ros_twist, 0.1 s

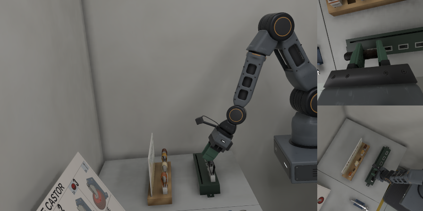R 457 104 112, 61 5 -79, 9 -100 0, 30. Camera 451 1373 602, 13 -97 -22, -99 -11 -10

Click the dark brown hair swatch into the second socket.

twist: {linear: {x: 0.000, y: 0.000, z: 0.000}, angular: {x: 0.00, y: 0.00, z: 0.00}}
gripper: {position: 0.000}
